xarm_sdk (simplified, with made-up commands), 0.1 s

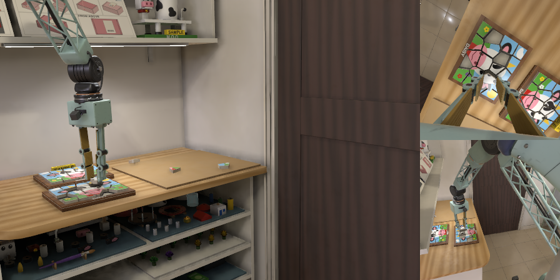R 700 437 66, 1 0 -100, -35 93 0, 40. Base. Camera 111 -885 425, 62 76 -18, 77 -64 -3
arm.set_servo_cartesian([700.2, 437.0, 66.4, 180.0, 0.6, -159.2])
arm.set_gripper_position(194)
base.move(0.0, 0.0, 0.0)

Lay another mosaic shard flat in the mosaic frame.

arm.set_servo_cartesian([696.3, 434.6, 67.2, 180.1, 0.1, -162.7])
arm.set_gripper_position(147)
